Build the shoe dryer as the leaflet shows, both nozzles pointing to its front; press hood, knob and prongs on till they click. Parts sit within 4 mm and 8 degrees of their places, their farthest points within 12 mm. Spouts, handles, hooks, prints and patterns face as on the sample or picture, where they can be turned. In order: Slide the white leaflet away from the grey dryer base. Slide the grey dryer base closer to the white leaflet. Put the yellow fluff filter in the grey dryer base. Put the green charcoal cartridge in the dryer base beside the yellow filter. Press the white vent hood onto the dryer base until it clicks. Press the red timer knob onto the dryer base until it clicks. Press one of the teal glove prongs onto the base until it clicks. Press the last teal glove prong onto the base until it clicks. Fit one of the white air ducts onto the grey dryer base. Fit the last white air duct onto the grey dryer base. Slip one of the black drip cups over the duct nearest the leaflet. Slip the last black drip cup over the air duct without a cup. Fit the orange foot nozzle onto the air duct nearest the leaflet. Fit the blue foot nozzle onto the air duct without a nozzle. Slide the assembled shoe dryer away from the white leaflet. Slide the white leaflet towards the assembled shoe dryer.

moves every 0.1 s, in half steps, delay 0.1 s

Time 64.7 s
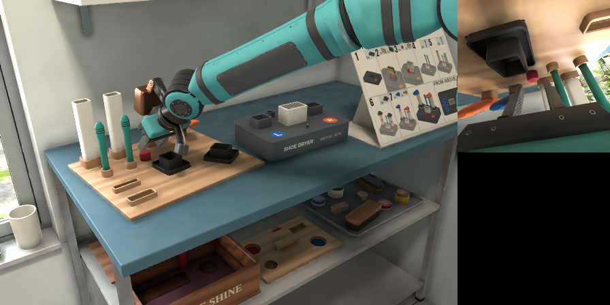C525 R446599491450571549428497431040

hold
R493512510
R484526520
R474538530
R471542533
R478532526
R486522517
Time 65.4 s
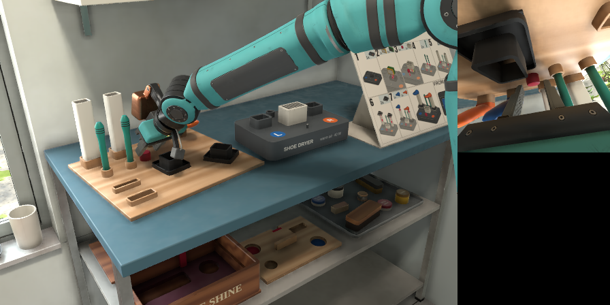C525 R442605495450571549428497431040

R495510509
R499504504
R500502503
hold
R501498501501502501460
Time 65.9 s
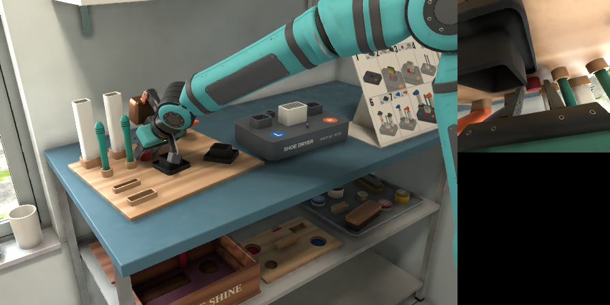C525 R440607497450571549428497431040

hold
R500498500
R500498500500500500500
hold
R503498500
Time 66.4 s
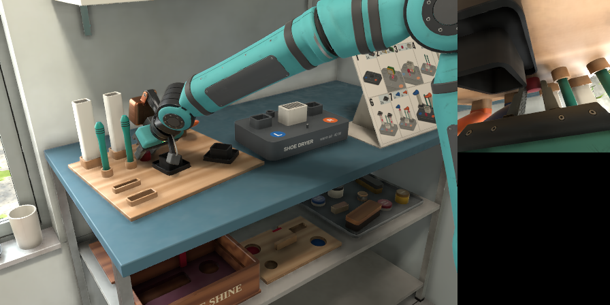C525 R440607497450570550427497432029

hold
hold
R506480497
R511460491501498501500
R525434474501496501500
R543416455503494503500
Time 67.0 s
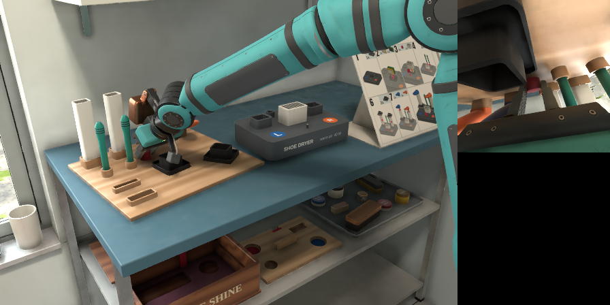C525 R440606497450571550427497431029

R562404438503494503500
R580402432503496503500
R599404443501502501500
R613412463501506501500
R627426492500512500500
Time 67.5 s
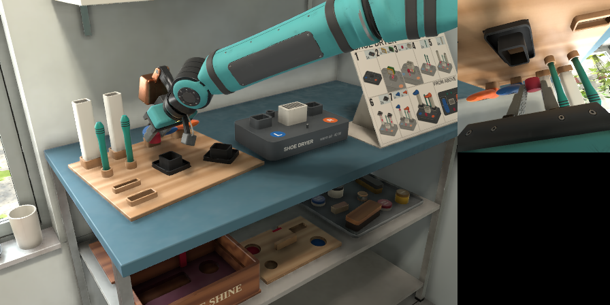C525 R453588486447569550429497430029

R637438517499516499500
R642454537499518499500
R645464546499518499500
R648474550498516499500
R648480551498516499500
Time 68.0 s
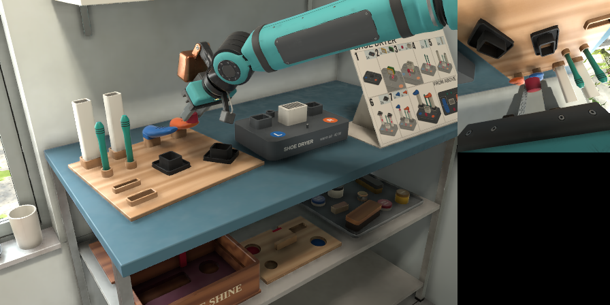C525 R479578490452569554423496437029

R650486549498514499500
R650490548500514497500
R652494543500514497500
R653498541500514497500
R652504537498514499500
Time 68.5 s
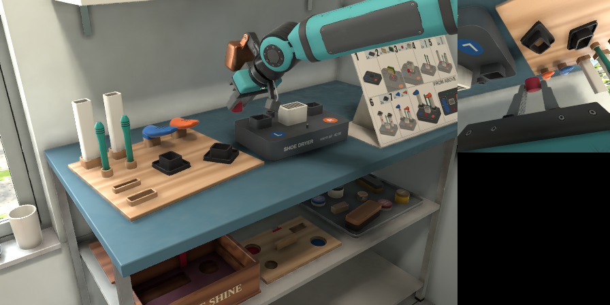C525 R507576499458570558417496444029

R653508537498512499500
R653514536499512497500
R649520536499512497500
R637534536501512498500
R620544536501512498500
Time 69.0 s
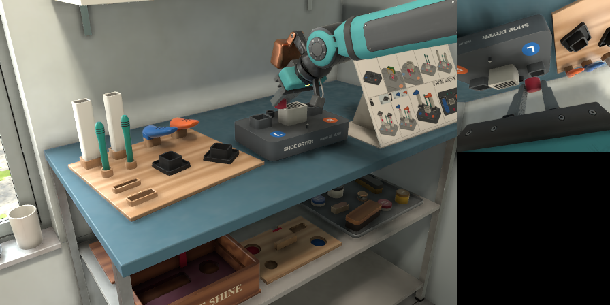C525 R532578506462571560414496450029

R588554531
R556558526501506498500
R528550515
R511536508502502501500
R504520500
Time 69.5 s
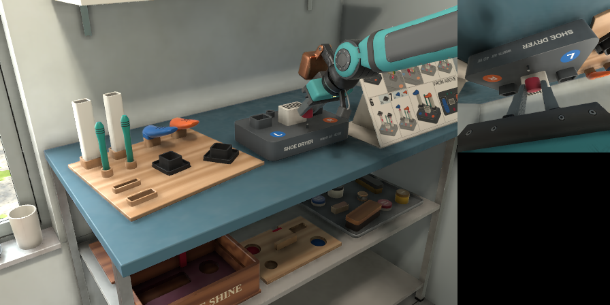C525 R549587512466571562411497454029

R503508499
R501500498500500500500
hold
hold
hold
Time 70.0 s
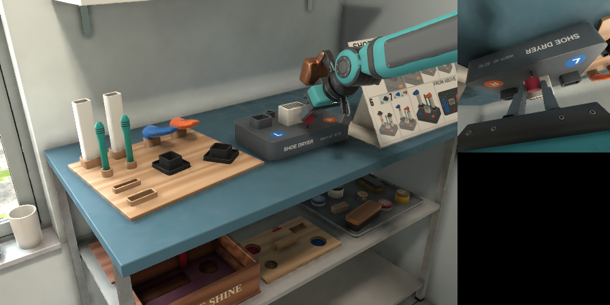C525 R549590512466570562411497455029

hold
hold
hold
R499498497
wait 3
R501498498
hold
hold
R501502498
R501506498497500501500
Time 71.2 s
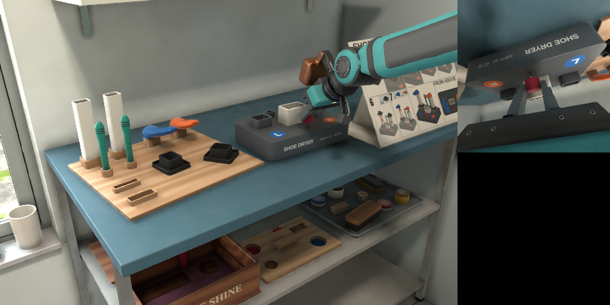C525 R549590512466570562411497455029

R501510498
R503512499
R504514497500500500500
R502516496
R501516498
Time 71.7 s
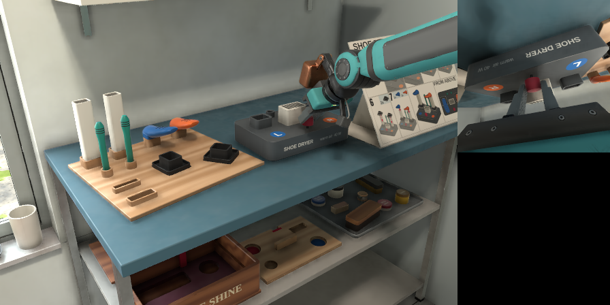C525 R549592512466571561411496455029

R501516498
hold
hold
R501502498
hold
